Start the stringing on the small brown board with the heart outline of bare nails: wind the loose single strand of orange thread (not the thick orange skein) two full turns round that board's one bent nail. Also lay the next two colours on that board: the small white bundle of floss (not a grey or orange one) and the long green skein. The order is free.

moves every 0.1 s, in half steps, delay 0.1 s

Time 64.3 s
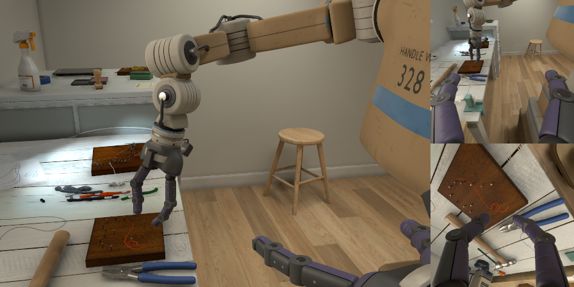C519 R465588416473596496579519441050t500464653i500530652e508510464 L525545325484518597599499516126t500575646i500426647e589539238

Rt500473494
Rt500485495i500520495
Rt500493497
Rt500499499
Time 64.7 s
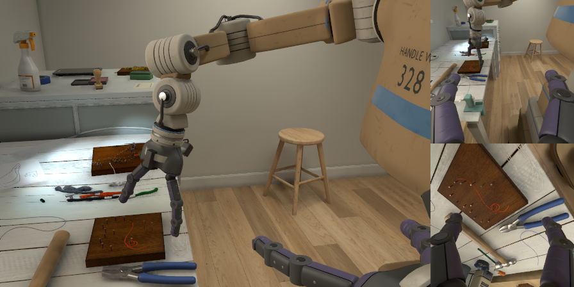C519 R465588416473596496579519441126t500428647i500572647e508510464 L525545325484518597599499516126t500575646i500426647e589539238

R502498504t500503500i500496500
R495498522498504501500t500516500i500488500e504490513
R488500548496512500500t500513500e511482530
R481500574492518497500i500490499
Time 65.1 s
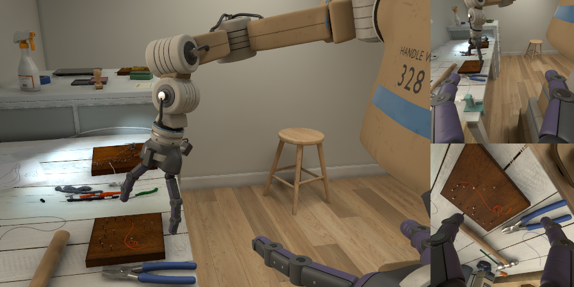C519 R464588419473596495577519439112t500436647i500565647e509510465 L525545325484518597599499516126t500575646i500426647e589539238

R478500591491520495500t500504499i500490499
R474500602489522496500t500503500i500489500
R473502604490524498500t500505499i500488500
R474502602490524498500t500506500i500487498
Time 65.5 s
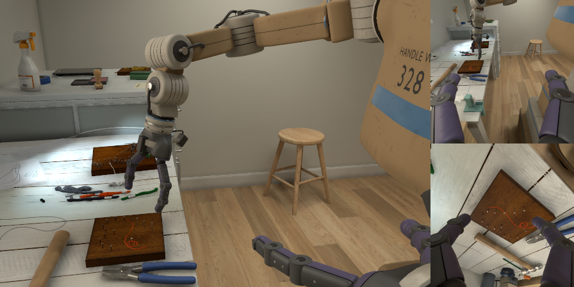C519 R458589439475597493567512426093t500444646i500553646e514507475 L525545325484518597599499516126t500575646i500426647e589539238

R473502600492524497500t500508500i500488494
R474500602492524497500t500508500i500487488
R474502602490524498500t500508499i500488486
R475514595492520497500t500507496i500489490
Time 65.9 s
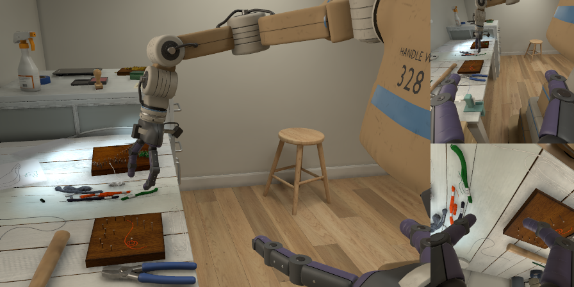C519 R452590461476597490553504415067t500453646i500536638e518507481 L525545325484518597599499516126t500575646i500426647e589539238

R478528587494518496500t500508492i500490495
R484536559t500509489i500490498
R492538533501504502500t500511487i500494499
R498526514t500510491i500494499
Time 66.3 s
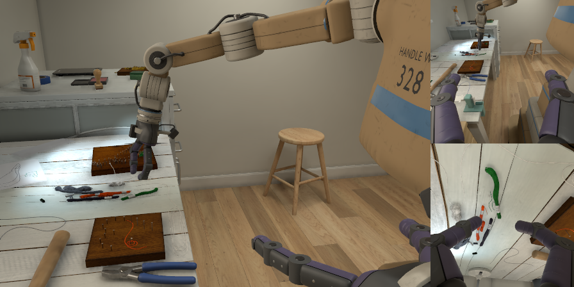C519 R447597477477597488544499410044t500464637i500524631e514509475 L525545325484518597599499516126t500575646i500426647e589539238

Rt500508495i500496500
Rt500506499
R504496498t500505500
Rt500507500
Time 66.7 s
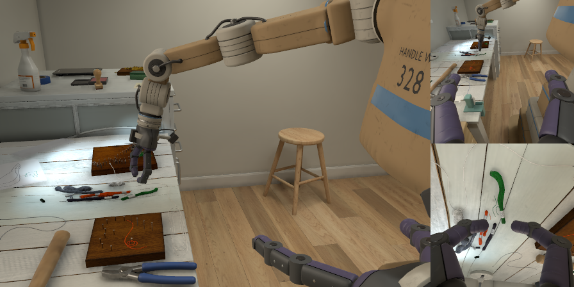C519 R447599478476596489544500410029t500474630i500520631e513511471 L525545325484518597599499516126t500575646i500426647e589539238

R504498498t500503500
R513510503
R521524510t500498500i500499500
R524534513t500502500
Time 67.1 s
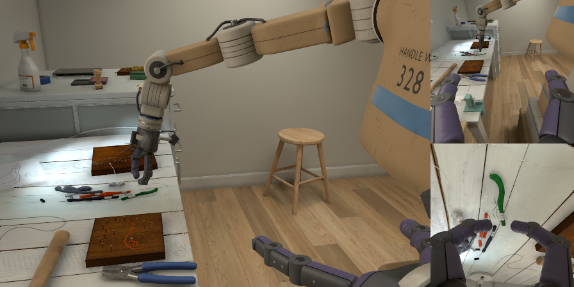C519 R448601478476597489544500410025t500478630i500519631e513512472 L525545325484518597599499516126t500575646i500426647e589539238

R521534510500502500500t500501500
R514528506t500503500
R508518503
R504512498i500501500
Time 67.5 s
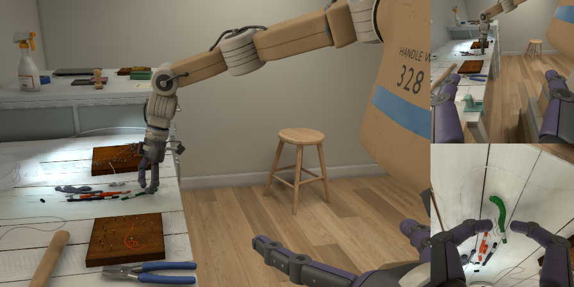C519 R451609481477597489543500410023t500479630i500518631e515516472 L525545325484518597599499516126t500575646i500426647e589539238

R504510498
R504504498
hold
hold
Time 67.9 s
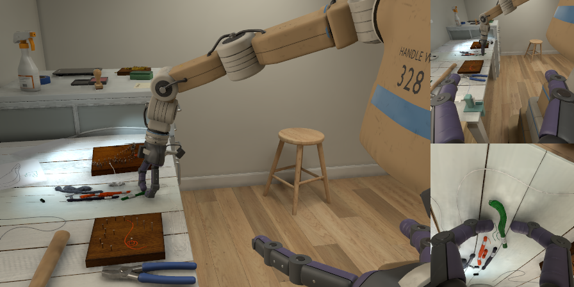C519 R451611481477597489543500410022t500480630i500519630e513518469 L525545325484518597599499516126t500575646i500426647e589539238

Rt500504500i500496500
hold
Rt500504500i500496500
R504498500t500503500i500496500
Ri500496501
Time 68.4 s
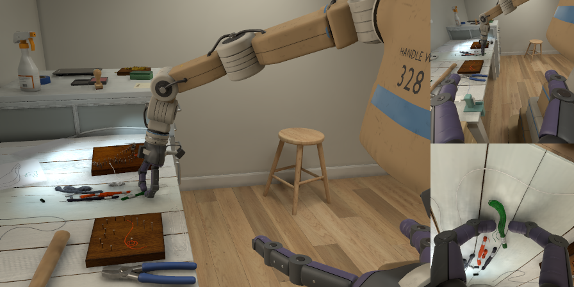C519 R451611481477597489543500410015t500484630i500515630e513518469 L525545325484518597599499516126t500575646i500426647e589539238

Rt500503501i500496501
Rt500503501i500496501
Rt500503500i500495500
Rt500503500i500500501
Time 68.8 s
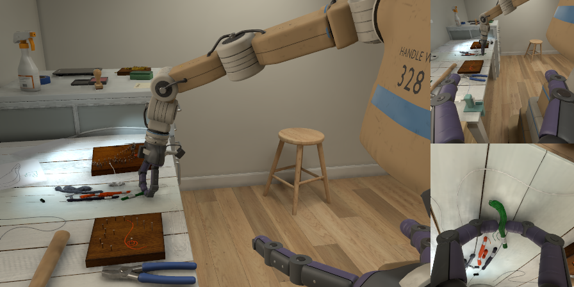C519 R451611481477597489543500410007t500488630i500511630e513519469 L525545325484518597599499516126t500575646i500426647e589539238

Rt500504500
Ri500501500
Rt500504500
Rt500504500
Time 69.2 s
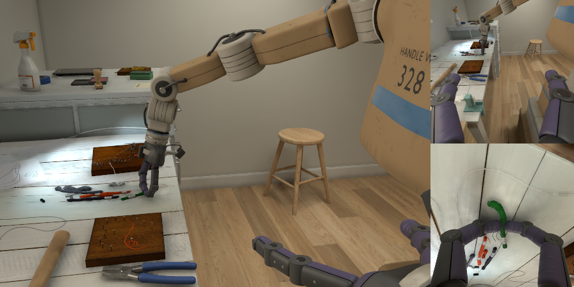C519 R451611481477597489543500410003t500492630i500511630e513519469 L525545325484518597599499516126t500575646i500426647e589539238

hold
Rt500503500
Rt500503500
Rt500504500
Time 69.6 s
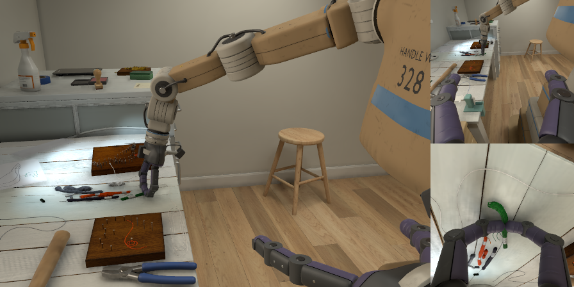C519 R451611481477597489543500410000t500495630i500511630e513519469 L525545325484518597599499516126t500575646i500426647e589539238

hold
R505498497t500500499i500496499
Rt500503497i500491496
Rt500505496i500488494
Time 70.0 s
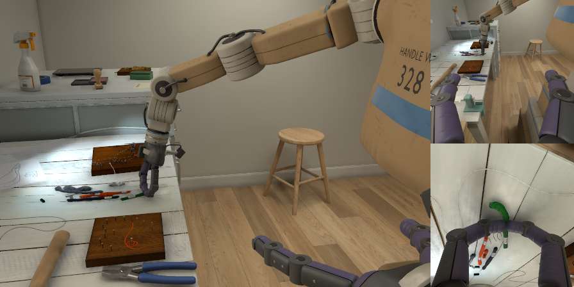C519 R451611481476597489543500410000t500497630i500512631e513518469 L525545325484518597599499516126t500575646i500426647e589539238

hold
Ri500490495
hold
hold
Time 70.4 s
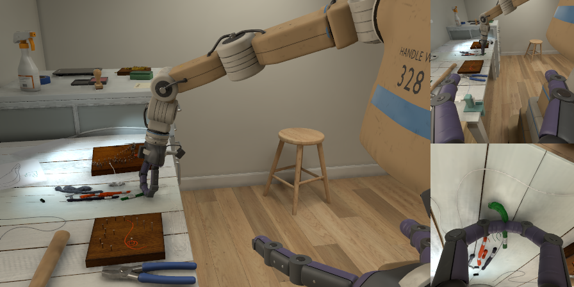C519 R451611481477597489543500410000t500497629i500510630e513518469 L525545325484518597599499516126t500575646i500426647e589539238

R504482498
R504466498
R504452498t500505497i500492496
R505444497t500503498i500495497
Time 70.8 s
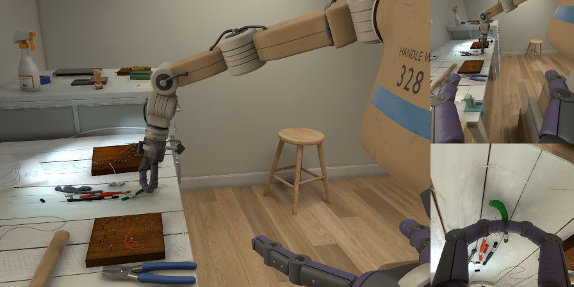C519 R451607481476597489543500410000t500497630i500510630e515516472 L525545325484518597599499516126t500575646i500426647e589539238

R505442497t500502499i500496498
R504452498
R504468498
hold
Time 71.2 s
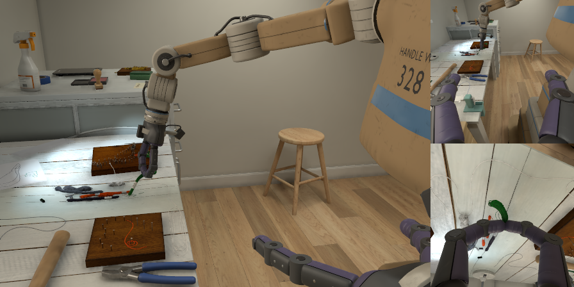C519 R451596481476597489543501410000t500496630i500510631e518510479 L525545325484518597599499516126t500575646i500426647e589539238

hold
hold
hold
hold
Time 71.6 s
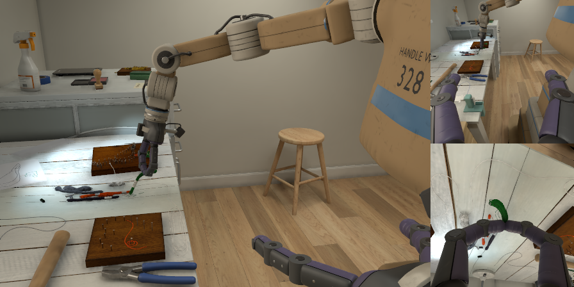C519 R451596481477597489543500410000t500496630i500510631e518510480 L525545325484518597599499516126t500575646i500426647e589539238

R503496496
hold
hold
hold
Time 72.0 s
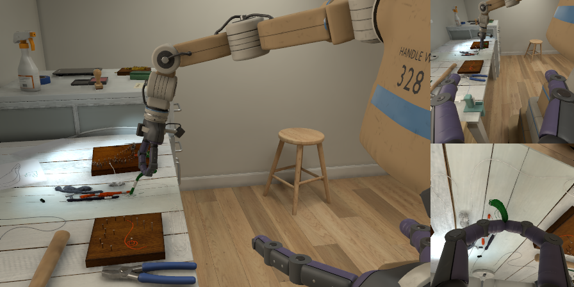C519 R451596481477597489543500410000t500496630i500510631e518510480 L525545325484518597599499516126t500575646i500426647e589539238

R505476482
R506456462
R504452436500496500500
R501462412500492500500
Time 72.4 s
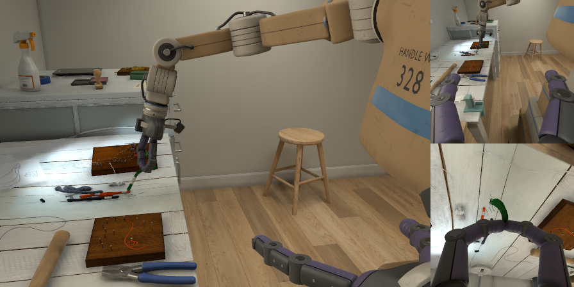C519 R451590475476597489543500410000t500496630i500510631e519508482 L525545326484518597599499516126t500575646i500426647e589539238

R501478399500488500500
R501494394499486498500
R501500393499486498500e472500460
R499500394498486501500
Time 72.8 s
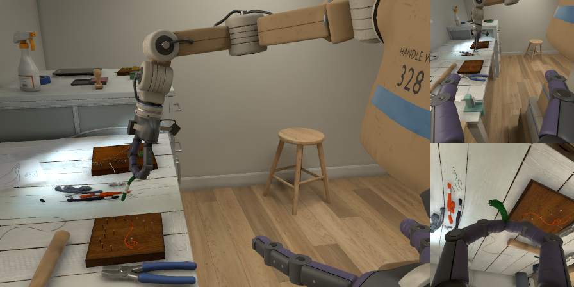C519 R451587453478597487551500414000t500496630i500510631e517508479 L525545325484518597599499516126t500575646i500426647e589539238

R501500393498486501500
R502504396500486500500
R500520415500490500500
R502540437500494500500
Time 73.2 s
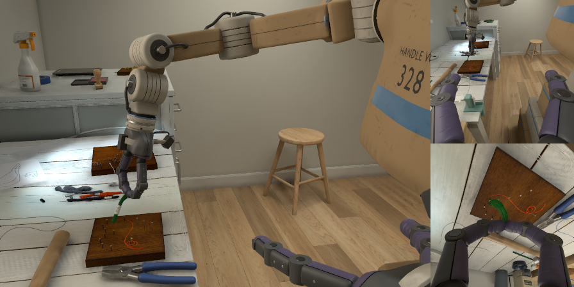C519 R451589431479597485560500420000t500496630i500510631e511508469 L525545325484518597599499516126t500575646i500426647e589539238

R507546470
R510542497498498501500
R511536508
R510532511
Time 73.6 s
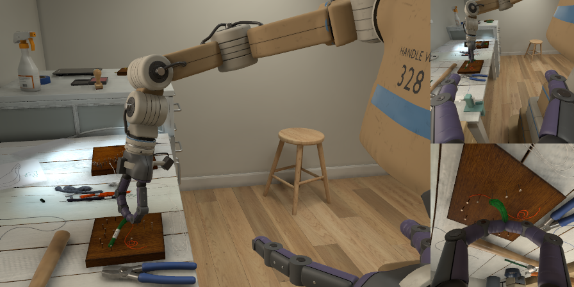C519 R452599425480597484561500421000t500496630i500510631e509514464 L525545325484518597599499516126t500575646i500426647e589539238

R509530509
R507524505
R505514502
hold
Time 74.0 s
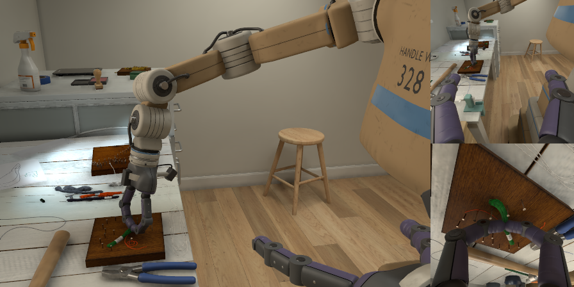C519 R453605426480597484561500421000t500496630i500510631e510517464 L525545325484518597599499516126t500575646i500426647e589539238

R503498501
hold
hold
hold
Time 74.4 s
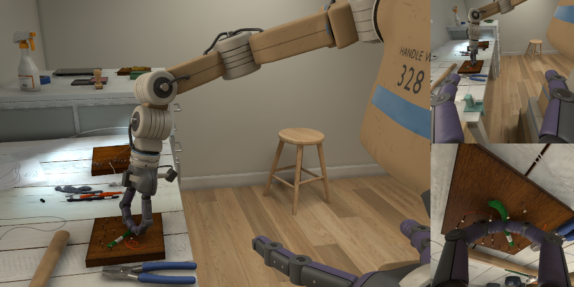C519 R453605427479596484561500421000t500496630i500510631e511518464 L525545325484518597599499516126t500575646i500426647e589539238

hold
R504496503
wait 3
Rt500501499i500496498
Rt500496499i500500499
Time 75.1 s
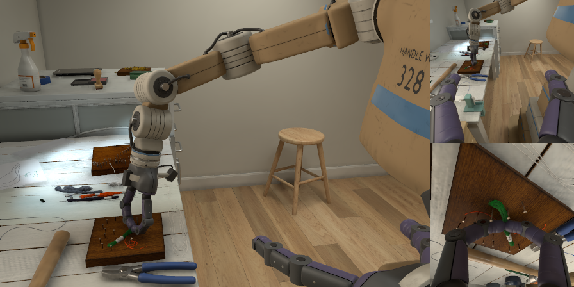C519 R453605427479596484561500421000t500496630i500510631e511518464 L525545325484518597599499516126t500575646i500426647e589539238

Rt500490501i500504500
Rt500489501i500505500
Rt500490501
Rt500493499
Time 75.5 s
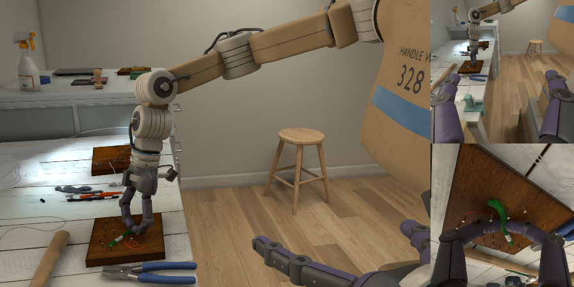C519 R453605427479597484561500421008t500488631i500513630e511518464 L525545325484518597599499516126t500575646i500426647e589539238

Rt500498499
Rt500501499
Rt500502500
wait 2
R500496500
R500488500
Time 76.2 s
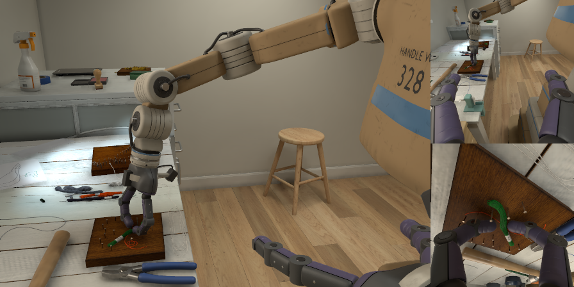C519 R453605427479596484561500421015t500484630i500515631e511518464 L525545325484518597599499516126t500575646i500426647e589539238

R503478501
R503464501
R503450501
R504446500
